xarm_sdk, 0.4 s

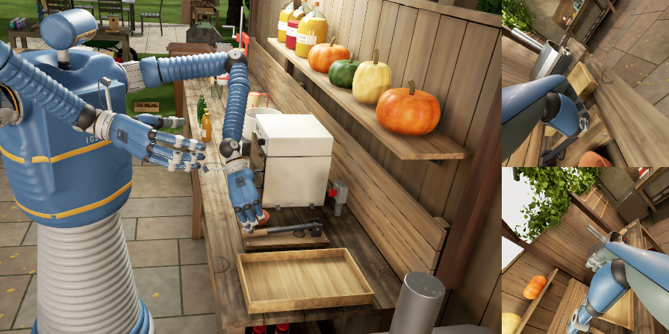R 629 -15 518, 49 86 -15, 85 -51 -10, 154, tips 26 -17 196, 37 167 199, 7 168 200, -22 168 194. L 688 279 70, 26 24 -94, -70 71 -2, 0, tips 22 -67 196, 30 -89 200, 11 -70 114, -18 -65 101. Camera 1445 -927 1018, -48 76 -44, 82 57 7
right.set_servo_cartesian([629.4, -14.7, 518.1, -146.9, -79.5, 26.5])
right.set_gripper_position(850)
right.move_thumb(26.3, -17.3, 196.4)
right.move_index(37.1, 167.0, 198.5)
right.move_middle(7.0, 167.8, 199.6)
right.move_ring(-22.1, 168.4, 193.7)
left.set_servo_cartesian([688.3, 279.3, 69.9, -179.0, 20.5, -135.1])
left.set_gripper_position(0)
left.move_thumb(21.6, -66.5, 196.1)
left.move_index(29.9, -88.9, 199.9)
left.move_middle(11.1, -70.0, 113.5)
left.move_ring(-18.4, -65.2, 100.9)

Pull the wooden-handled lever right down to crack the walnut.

right.set_servo_cartesian([627.3, -14.5, 519.3, -147.1, -79.5, 26.8])
left.set_servo_cartesian([658.2, 250.9, 161.6, -179.1, 20.3, -135.1])
left.set_gripper_position(120)
left.move_thumb(24.9, -40.7, 198.0)
left.move_index(27.5, -109.1, 199.8)
left.move_middle(11.1, -70.0, 118.3)
left.move_ring(-18.4, -64.1, 105.6)
